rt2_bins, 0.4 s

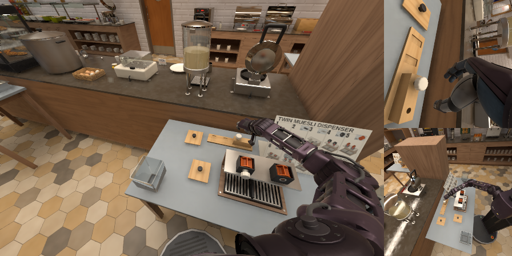R 544 -440 172, 25 -46 -85, 89 45 1, 47, tips 13 9 105, 20 69 106, 6 69 106, -8 33 55, -18 33 50. Base. Head -14 46. Camera 129 -24 713, 68 -17 -72, -25 -97 0

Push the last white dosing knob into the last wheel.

0 149 127 106 162 140 104 107 128 128 128 128 128 128 128 128 128 128 128 128 128 128 128 128 128 128 128 128
